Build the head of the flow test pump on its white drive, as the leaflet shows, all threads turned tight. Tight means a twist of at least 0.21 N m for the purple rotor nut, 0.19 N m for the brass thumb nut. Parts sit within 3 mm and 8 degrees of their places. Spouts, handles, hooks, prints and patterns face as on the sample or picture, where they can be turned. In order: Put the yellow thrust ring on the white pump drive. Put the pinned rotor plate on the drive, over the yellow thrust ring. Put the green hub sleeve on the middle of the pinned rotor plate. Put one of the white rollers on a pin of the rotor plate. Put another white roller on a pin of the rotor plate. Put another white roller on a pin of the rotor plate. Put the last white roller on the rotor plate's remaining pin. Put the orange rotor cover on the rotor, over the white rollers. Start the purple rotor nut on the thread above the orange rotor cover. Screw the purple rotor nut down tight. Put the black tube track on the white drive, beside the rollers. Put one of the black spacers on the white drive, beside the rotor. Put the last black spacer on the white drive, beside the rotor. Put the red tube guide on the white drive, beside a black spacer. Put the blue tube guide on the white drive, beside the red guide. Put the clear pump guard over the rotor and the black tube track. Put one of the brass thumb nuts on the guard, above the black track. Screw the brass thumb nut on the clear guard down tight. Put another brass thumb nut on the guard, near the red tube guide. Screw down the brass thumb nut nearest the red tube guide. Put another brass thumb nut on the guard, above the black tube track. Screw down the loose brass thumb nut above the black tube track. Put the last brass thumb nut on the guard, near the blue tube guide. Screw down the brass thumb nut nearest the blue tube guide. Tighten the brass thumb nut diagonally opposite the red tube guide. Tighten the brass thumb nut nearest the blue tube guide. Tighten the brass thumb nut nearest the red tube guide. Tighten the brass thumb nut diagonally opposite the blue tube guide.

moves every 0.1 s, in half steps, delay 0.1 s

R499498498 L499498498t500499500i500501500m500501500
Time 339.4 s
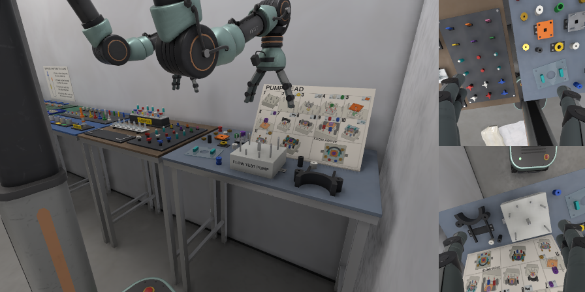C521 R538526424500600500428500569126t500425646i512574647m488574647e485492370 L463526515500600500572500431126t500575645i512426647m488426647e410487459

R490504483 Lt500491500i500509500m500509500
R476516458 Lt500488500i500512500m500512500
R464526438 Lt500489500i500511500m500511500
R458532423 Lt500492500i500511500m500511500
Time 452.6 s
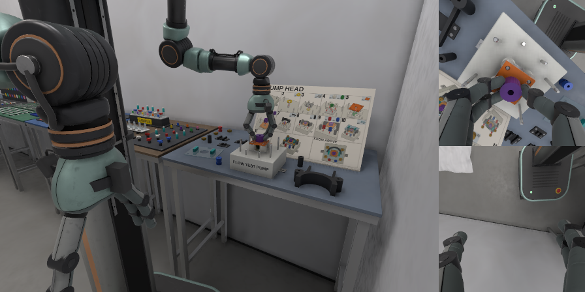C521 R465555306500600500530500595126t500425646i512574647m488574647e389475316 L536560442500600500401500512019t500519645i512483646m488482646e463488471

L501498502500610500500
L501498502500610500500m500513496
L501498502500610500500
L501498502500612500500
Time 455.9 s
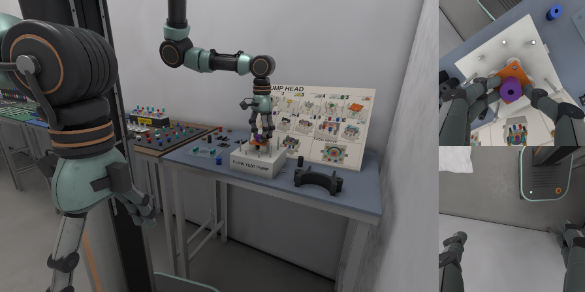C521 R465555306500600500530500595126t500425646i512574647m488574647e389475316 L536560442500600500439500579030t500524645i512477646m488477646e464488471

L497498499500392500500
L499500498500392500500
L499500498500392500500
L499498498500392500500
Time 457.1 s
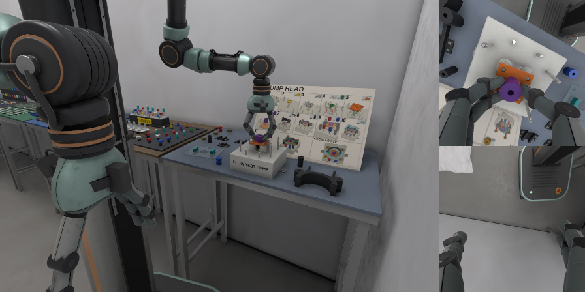C521 R465555306500600500530500595126t500425646i512574647m488574647e389475316 L536560442500600500406500535018t500518644i512482645m488483646e463489471

L501498502500608500500t500477489i500519493
L501498502500608500500t500478490i500518493m500518493
L503498501500608500500t500479491i500517494m500517494
L503498501500608500500
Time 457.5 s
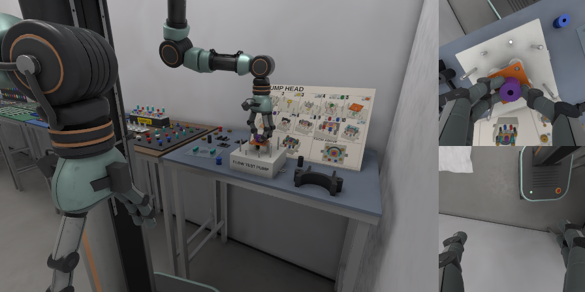C521 R465555306500600500530500595126t500425646i512574647m488574647e389475316 L536560442500600500461500592018t500518644i512482645m488483646e463488471

L503498501500608500500t500480491i500516494m500516494
L502498499500608500500
L502498499500608500500t500481492i500515495m500515494
L502498499500608500500t500482493
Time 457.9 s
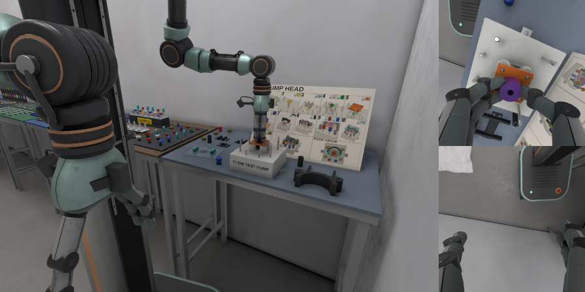C521 R465555306500600500530500595126t500425646i512574647m488574647e389475316 L536560442500600500540500592018t500518644i512482646m488483646e464488471

L502498499500608500500i500514495m500514495
L502498499500612500500t500483493
L502498499500608500500m500513495
L499500498500608500500t500484493i500513495
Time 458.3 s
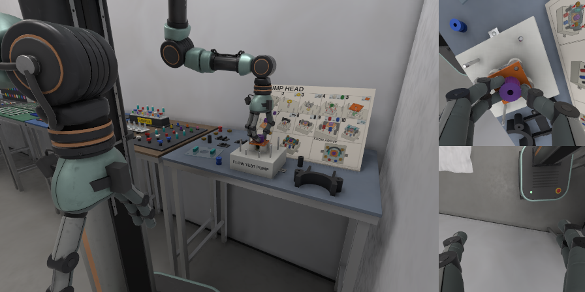C521 R465555306500600500530500595126t500425646i512574647m488574647e389475316 L537560442499600500594501534019t500518644i512482646m488483646e464489471

L499500498499602498500t500488496i500510497m500510497
L500498500500562500500t500496499i500503499m500503499
L500498500500522500500t500501500i500499500m500499500
Lt500502500i500498500m500498500
